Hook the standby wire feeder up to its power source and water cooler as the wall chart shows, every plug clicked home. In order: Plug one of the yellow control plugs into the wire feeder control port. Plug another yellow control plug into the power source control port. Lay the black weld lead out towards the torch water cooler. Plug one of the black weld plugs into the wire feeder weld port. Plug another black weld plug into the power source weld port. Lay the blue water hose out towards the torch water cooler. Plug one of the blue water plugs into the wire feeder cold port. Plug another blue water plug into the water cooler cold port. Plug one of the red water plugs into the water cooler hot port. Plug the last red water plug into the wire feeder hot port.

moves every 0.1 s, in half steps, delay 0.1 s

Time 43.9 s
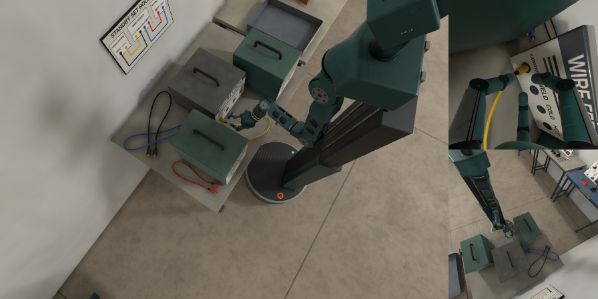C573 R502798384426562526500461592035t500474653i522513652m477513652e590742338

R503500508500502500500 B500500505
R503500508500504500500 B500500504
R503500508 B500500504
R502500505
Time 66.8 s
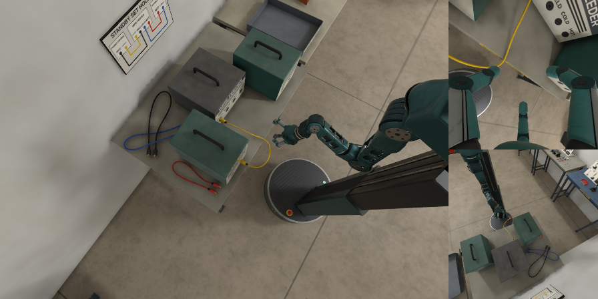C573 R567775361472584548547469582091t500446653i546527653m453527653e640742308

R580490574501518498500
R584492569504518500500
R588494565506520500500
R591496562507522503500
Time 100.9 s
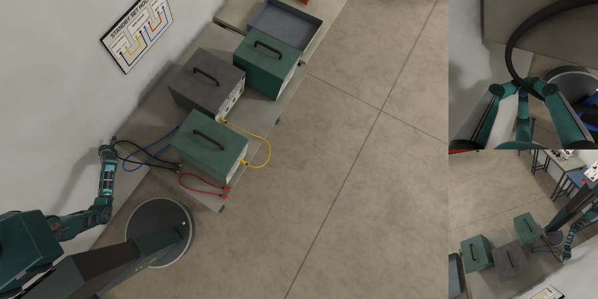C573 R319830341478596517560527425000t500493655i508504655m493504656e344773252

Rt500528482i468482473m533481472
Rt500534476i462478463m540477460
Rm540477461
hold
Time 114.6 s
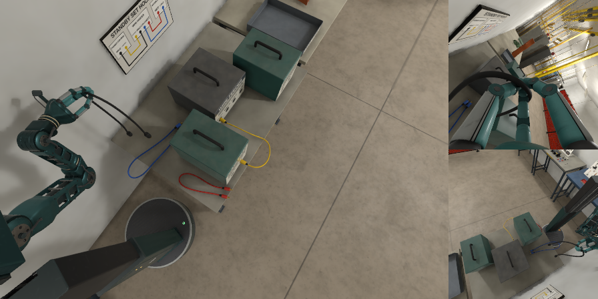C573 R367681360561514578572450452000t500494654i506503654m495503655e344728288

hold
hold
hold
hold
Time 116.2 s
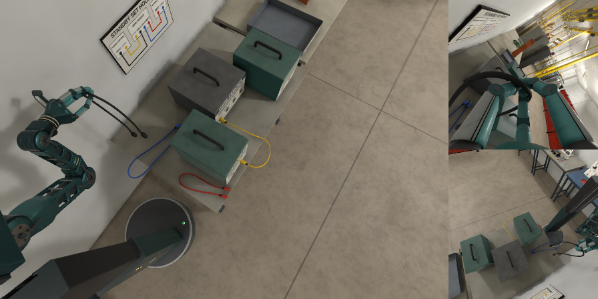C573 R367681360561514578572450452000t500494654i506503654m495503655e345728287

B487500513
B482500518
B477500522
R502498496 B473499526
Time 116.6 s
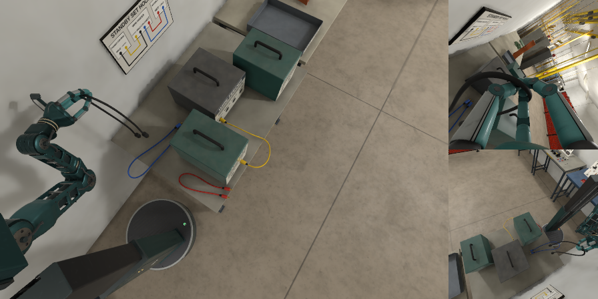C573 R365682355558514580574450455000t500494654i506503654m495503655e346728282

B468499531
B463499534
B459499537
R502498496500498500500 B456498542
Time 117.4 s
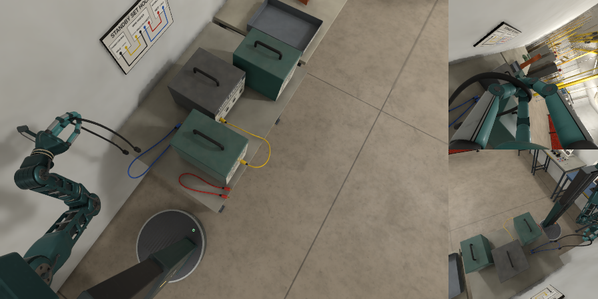C573 R359682331538514591582450473000t500494654i506503654m495503655e358728253

B437497558
B434496560
R503498499 B432496564
B430496565
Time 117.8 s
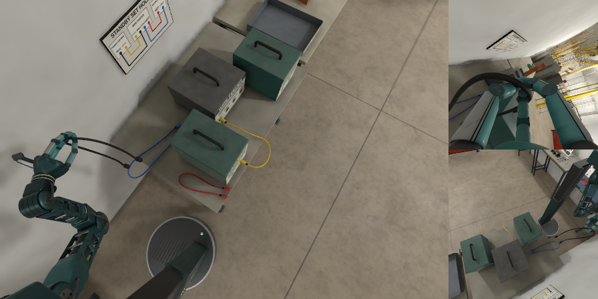C573 R359682311522514597586450488000t500494654i506503654m495503655e372728233

B428495566
B426495570
B425495570
B423495570
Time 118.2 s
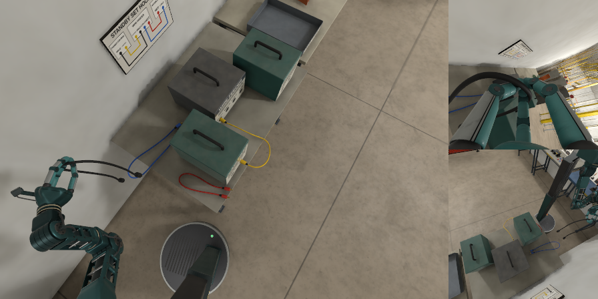C573 R363681288502514599586450505000t500494654i506503654m495503655e391728215

B422494572
B422494573
B422494572
B421494572
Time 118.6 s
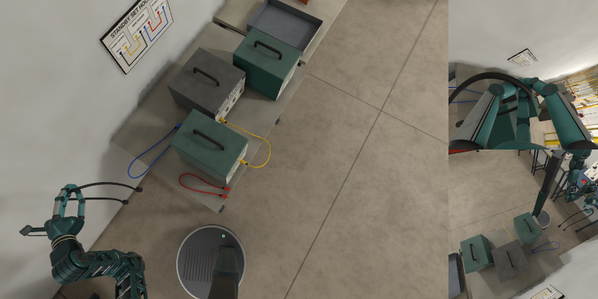C573 R374681262479514597583450525000t500494654i506503654m495503655e415728199

B421494572
B422494571
B423494571
B424494570
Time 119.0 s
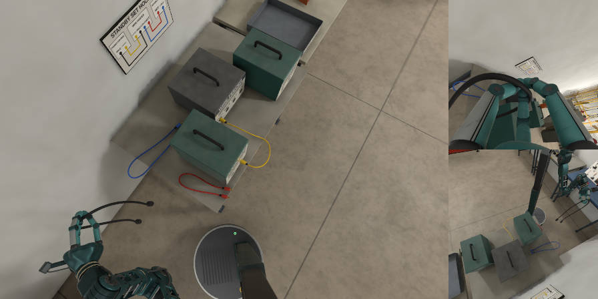C573 R388681242458514590575450543000t500494654i506503654m495503655e442728189

B425495568
B427495566
B429495565
B431495564
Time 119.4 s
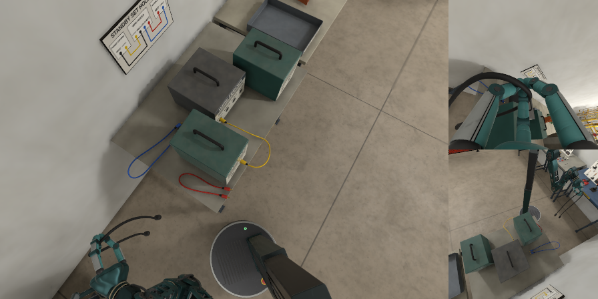C573 R403681228443514581567450555000t500494654i506503654m495503655e469728186

B434496560
B437496557
B440496554
B443497551
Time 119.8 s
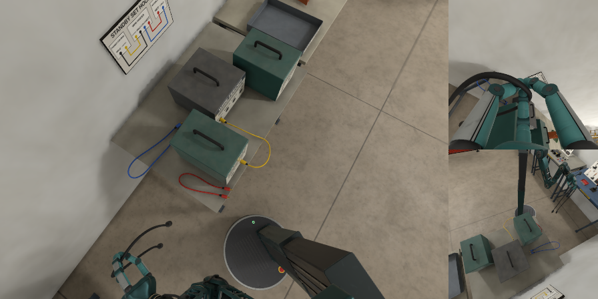C573 R421681217429514569556450566000t500494654i506503654m495503655e492728187

B446497546
B450497543
R499500502 B454498540
B458498535
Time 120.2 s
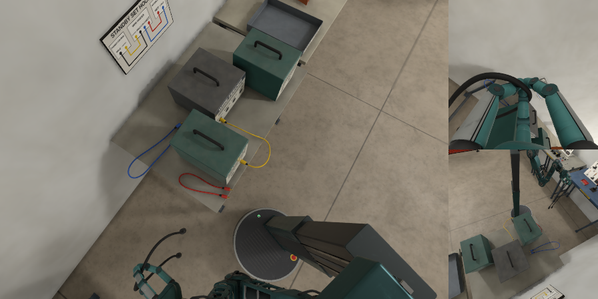C573 R436681210420514558545450574000t500494654i506503654m495503655e511728191

B462499531
B466499528
B471499524
B475499520
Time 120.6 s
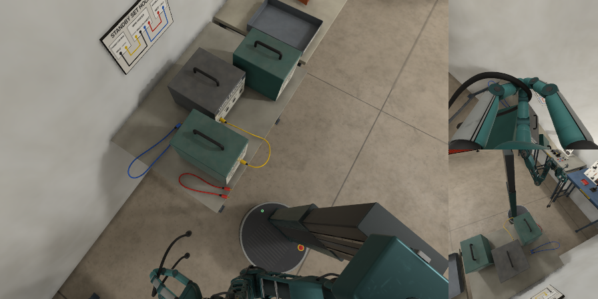C573 R447681208415514550537450578000t500494654i506503654m495503655e523728195

B480500514
R498500499 B484500511
B490500509
B494500506
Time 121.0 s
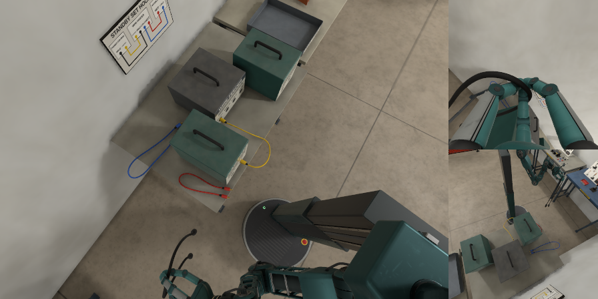C573 R453681208412514546534450580000t500494654i506503654m495503655e528728198

B497500503
B495500504
B489500505
B481500505
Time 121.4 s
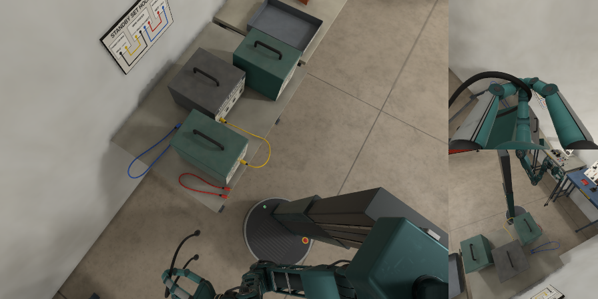C573 R454682207412514545533450580000t500494654i506503654m495503655e530728199

B474500505
B468500505
B462500506
B456500507
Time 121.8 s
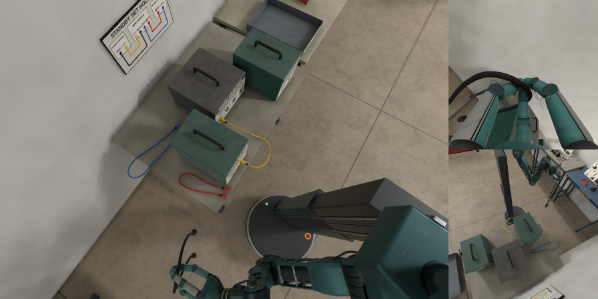C573 R462681213411514543531450581000t500494654i506503654m495503655e538728208

B450500510
B445500512
B441499513
B437499515
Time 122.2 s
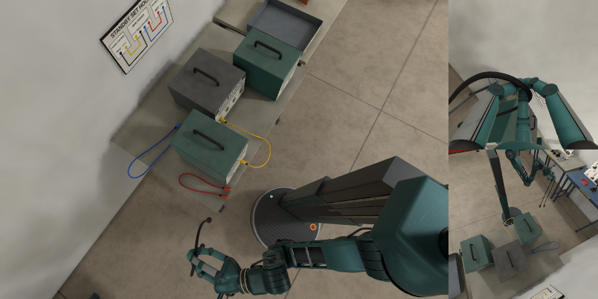C573 R477682227409514540528450582000t500494654i506503654m495503655e553728223

B433499515
B429499515
B427499516
B425499517
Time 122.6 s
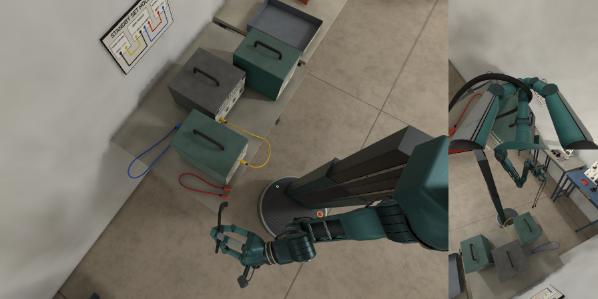C573 R493682242408514536525450583000t500494654i506503654m495503655e571728244

B425499518
B424499518
B424499518
B424499518
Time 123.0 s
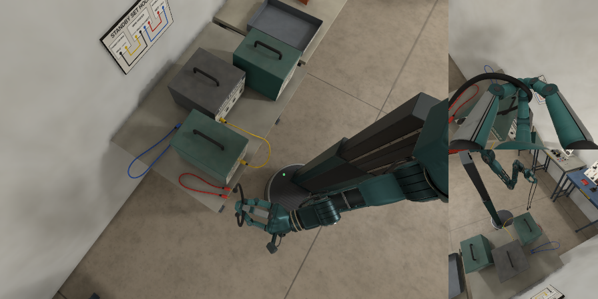C573 R513681265406514531520450584000t500494654i506503654m495503655e589728268

B425499519
B427499518
B430499517
B433499516
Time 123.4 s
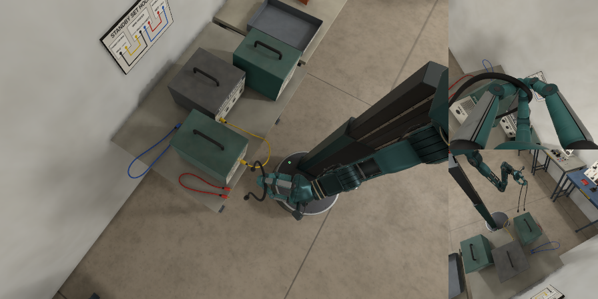C573 R528681282405514526516450585000t500494654i506503654m495503655e606728292

B436499516
B440499515
B445499513
B451499511
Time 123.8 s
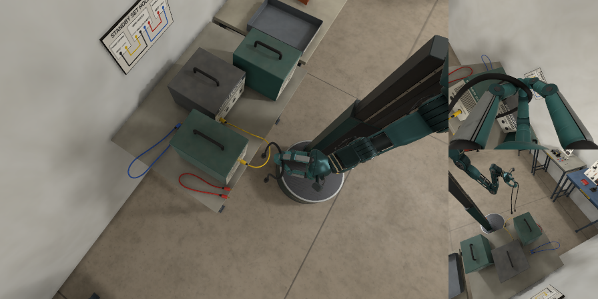C573 R542681300403514522512450586000t500494654i506503654m495503655e618728312

B456499510
B462500508
B468500507
B475500506
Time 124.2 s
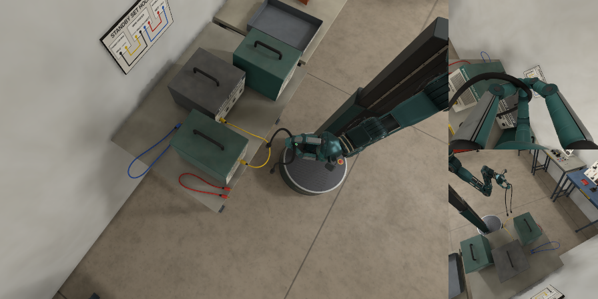C573 R551681313403514519510450586000t500494654i506503654m495503655e626728326

B481500506
B488500503
B494500503
hold
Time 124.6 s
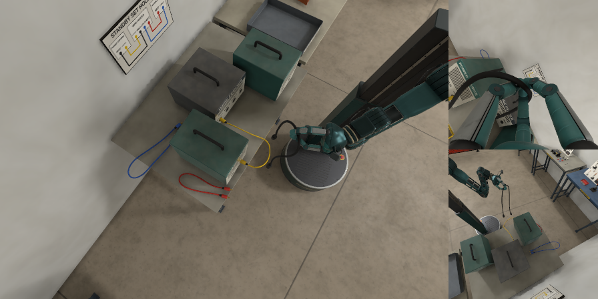C573 R554681318403514518509450586000t500494654i506503654m495503655e629728330

hold
hold
R500498500500502500500
R501498503
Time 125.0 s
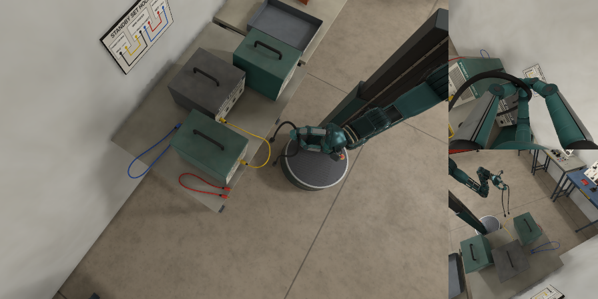C573 R554682317403514518509450586000t500494654i506503654m495503655e629728330

hold
hold
hold
hold
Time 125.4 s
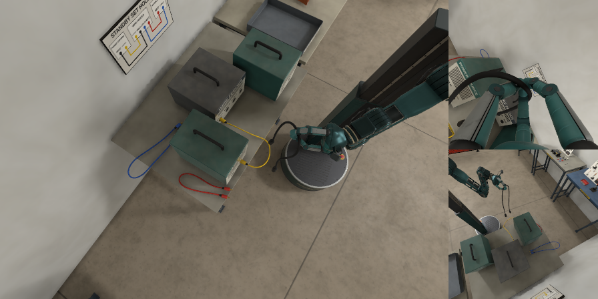C573 R554681317403514519509450586000t500494654i506503654m495503655e629728330

hold
hold
hold
hold
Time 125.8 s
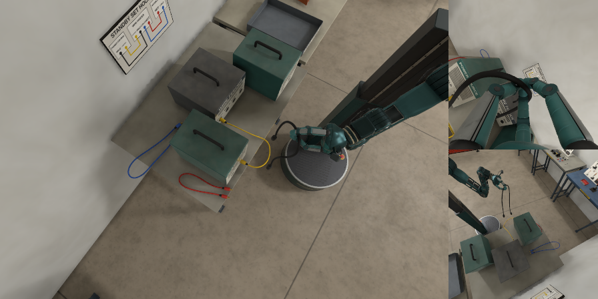C573 R554681317403514519509450586000t500494654i506503654m495503655e629728330

hold
hold
hold
hold
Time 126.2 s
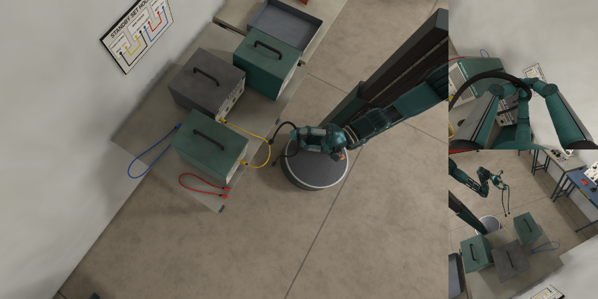C573 R554681317403514519509450586000t500494654i506503654m495503655e629728330

hold
hold
hold
hold
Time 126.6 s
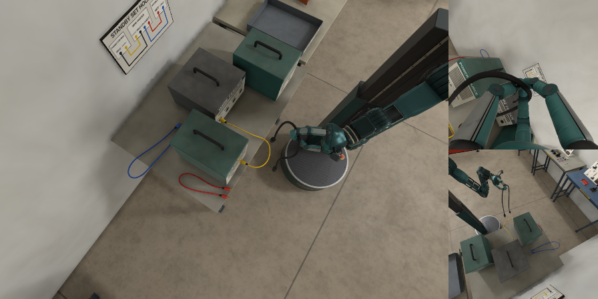C573 R554681317403514519509450586000t500494654i506503654m495503655e629728330

hold
hold
hold
hold
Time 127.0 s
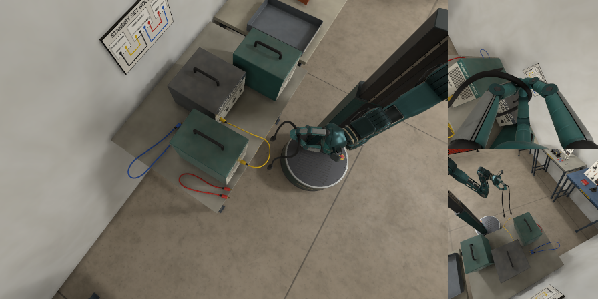C573 R554681317403514519509450586000t500494654i506503654m495503655e629728330

hold
hold
hold
hold
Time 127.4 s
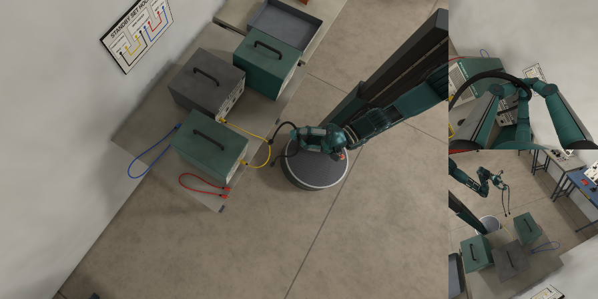C573 R554681317403514519509450586000t500494654i506503654m495503655e629728330

hold
hold
hold
hold
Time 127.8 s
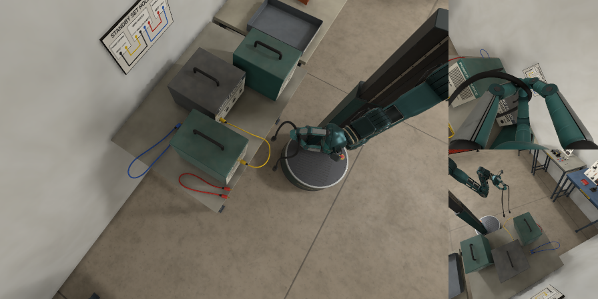C573 R554681317403514519509450586000t500494654i506503654m495503655e629728330

hold
hold
hold
hold
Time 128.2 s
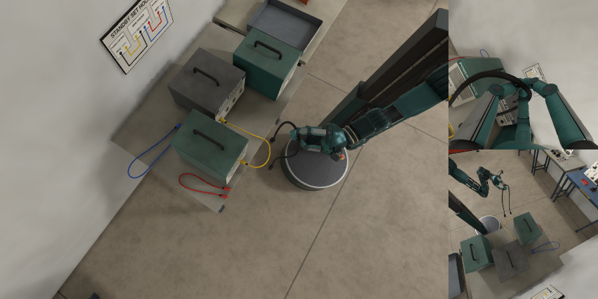C573 R554681317403514519509450586000t500494654i506503654m495503655e629728330

hold
hold
hold
hold
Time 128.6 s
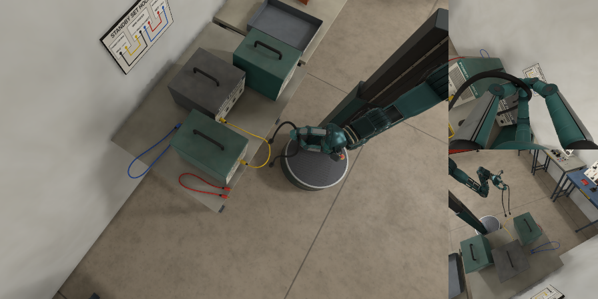C573 R554681317403514519509450586000t500494654i506503654m495503655e629728330

hold
hold
hold
hold
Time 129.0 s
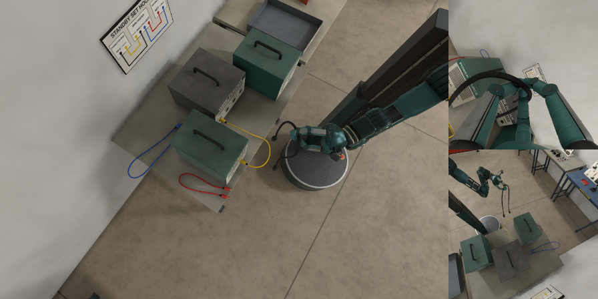C573 R554681317403514519509450586000t500494654i506503654m495503655e629728330

hold
hold
hold
hold
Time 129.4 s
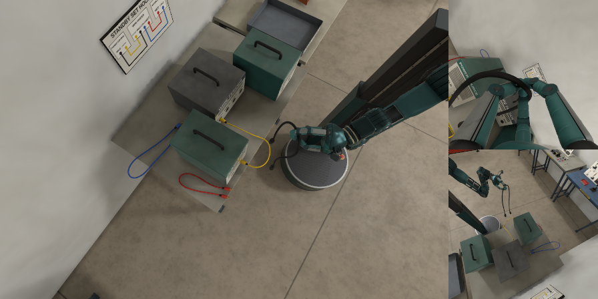C573 R554681317403514519509450586000t500494654i506503654m495503655e629728330

hold
hold
hold
hold
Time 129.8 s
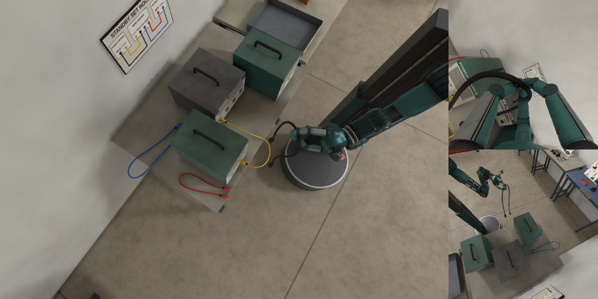C573 R554681317403514519509450586000t500494654i506503654m495503655e629728330

hold
hold
hold
hold
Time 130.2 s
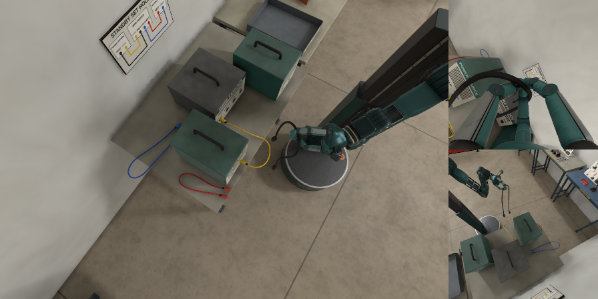C573 R554681317403514519509450586000t500494654i506503654m495503655e629728330

hold
hold
hold
hold
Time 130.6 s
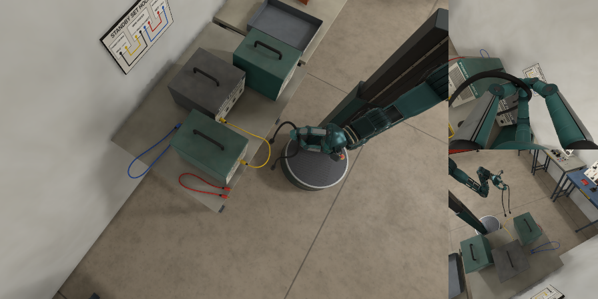C573 R554681317403514519509450586000t500494654i506503654m495503655e629728330

hold
hold
hold
hold
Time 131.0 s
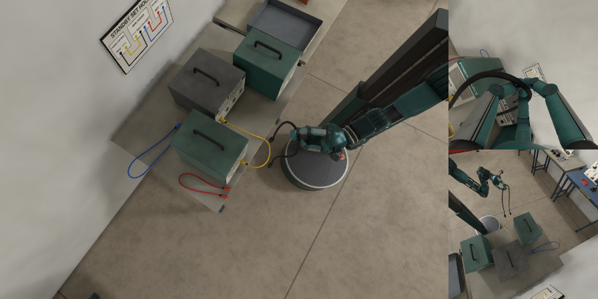C573 R554681317403514519509450586000t500494654i506503654m495503655e629728330

hold
hold
hold
hold
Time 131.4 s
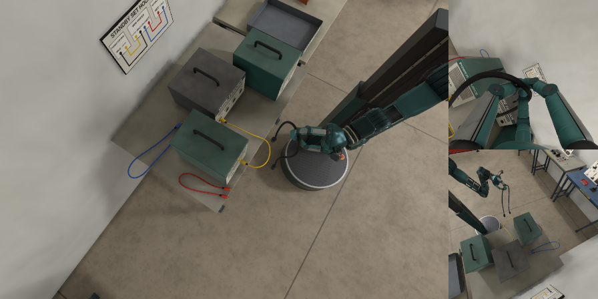C573 R554681317403514519509450586000t500494654i506503654m495503655e629728330

hold
hold
hold
hold
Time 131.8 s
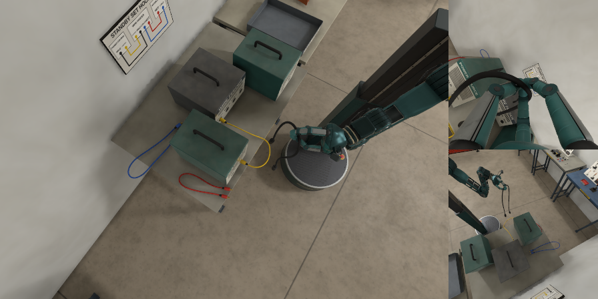C573 R554681317403514519509450586000t500494654i506503654m495503655e629728330

hold
hold
hold
hold
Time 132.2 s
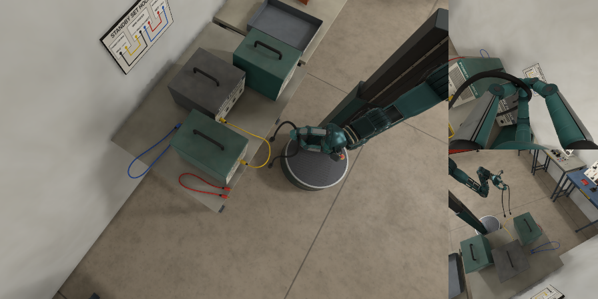C573 R554681317403514519509450586000t500494654i506503654m495503655e629728330

hold
hold
hold
hold
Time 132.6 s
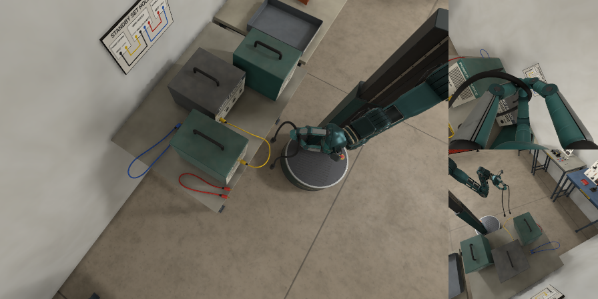C573 R554681317403514519509450586000t500494654i506503654m495503655e629728330

hold
hold
hold
hold
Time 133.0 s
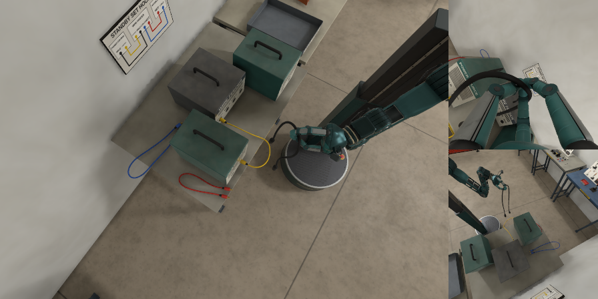C573 R554681317403514519509450586000t500494654i506503654m495503655e629728330

hold
hold
hold
R501500513500504500500
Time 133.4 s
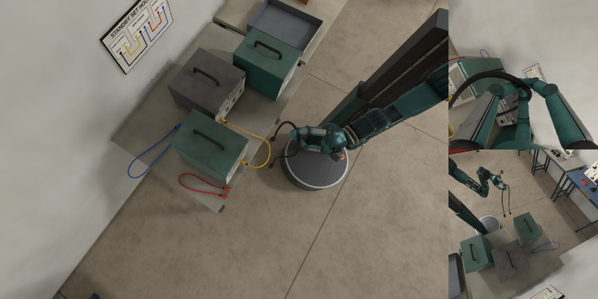C573 R554681317403514519509450586000t500494654i506503654m495503655e629728330

R502500527500508500500
R504500538500512500500
R504500543500514500500
R503500549501516498500
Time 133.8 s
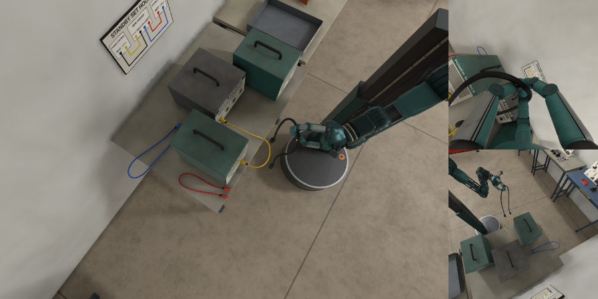C573 R555682323404514525515450586000t500494654i506503654m495503655e629728332

R504500554499518497500
R503500560498520499500
R503502566500522500500
R503504577501524498500
